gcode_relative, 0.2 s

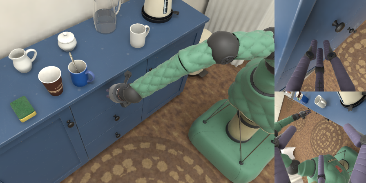R 461 -40 578, 25 81 -53, 85 -45 -28, 102. L 478 695 168, 67 0 -74, -37 -87 -34, 16. Camera -70 1036 1075, 43 -40 -81, -65 -76 4

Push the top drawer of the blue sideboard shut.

T1 G91 G1 X-0.4 Y-0.1 Z0.1
T2 G91 G1 X-35.8 Y-0.2 Z15.8 A0.0 B0.0 C0.0 S56.5
